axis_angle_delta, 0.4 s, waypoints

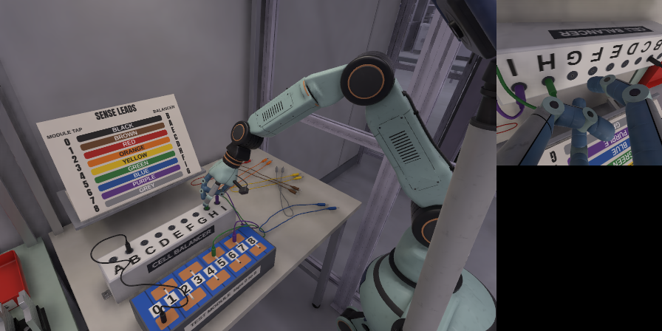R 519 291 174, 22 46 -86, 38 78 51, 28, tips 0 28 102, 17 10 146, -17 9 147. Base. Camera -48 664 742, 60 -59 -54, -68 -73 3

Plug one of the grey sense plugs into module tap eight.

position: -1.8 -14.8 -0.6; rotation: -0.85 0.31 -0.43 13.9; gripper: 2.9; thumb: 0.0 0.0 0.0; index: 0.0 0.0 0.0; middle: 0.0 0.0 0.0
